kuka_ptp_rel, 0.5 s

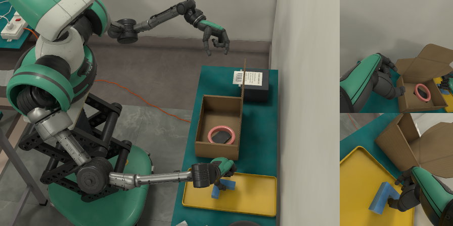R joints 47 29 -21 69 71 -73 -87, 631 -228 31, 35 0 -94, 9 100 3, 25, tips 15 19 124, 15 75 126, 6 44 74, -10 40 66, -22 39 60. L joints 24 37 3 112 67 -64 47, 563 207 230, 17 -82 -55, -98 -20 -1, 29, tips 15 -16 124, 15 -77 125, 6 -43 74, -10 -40 66, -22 -39 59. Torso joints 211. Base. Camera 682 -970 1236, -18 64 -75, 98 17 -9

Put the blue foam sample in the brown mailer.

R: PTP_REL {A1 -0.11, A2 -0.47, A3 -0.12, A4 -1.28, A5 -0.05, A6 0.70, A7 -1.07}
R: GRIP(12.4)
R: SET_thumb({thumb_x -0.3, thumb_y 6.6, thumb_z 0.1})
R: SET_index({index_x 0.2, index_y -9.5, index_z 0.1})
L: PTP_REL {A1 0.05, A2 -0.02, A3 -0.05, A4 -0.07, A5 -0.01, A6 0.00, A7 -0.02}
L: GRIP(28.7)
